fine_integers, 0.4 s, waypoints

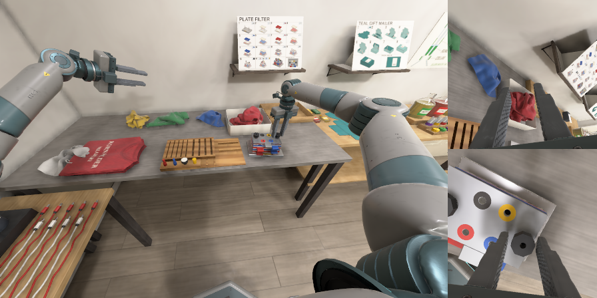R 699 -535 118, 0 0 -100, -2 -100 0, 42. L 906 91 416, 57 -74 -35, -3 -45 89, 34. Base. Head -18 41. Camera 137 -28 612, 72 -24 -66, -31 -95 0
69909,-53470,11808,-31379,330,-51,4160,90628,9114,41596,19543,3508,6371,3430,0,0,0,-3192,7120

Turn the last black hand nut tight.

69878,-53415,11806,-27126,-15815,-77,4159,90628,9114,41601,19520,3504,6395,3431,-42,4,8,-3187,7119
